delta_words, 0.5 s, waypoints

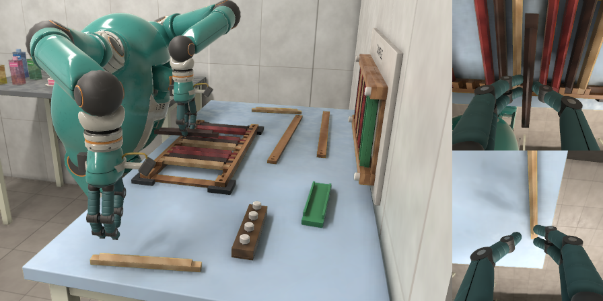R -195 389 655, 0 100 0, -10 -1 -100, 18, tips 0 -19 146, 12 17 147, -12 17 147. L -114 390 1203, 3 100 -1, -23 0 -97, 11, tips 0 15 145, 12 -14 146, -12 -14 146. Base. Camera 458, 0 35 94, 100 -1 0

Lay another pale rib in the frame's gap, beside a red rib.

R right 0 tipaway 0 open 1t500500500i500499500m500500500 L right 0 close 11t500490496i500508497m500508497 B536498498
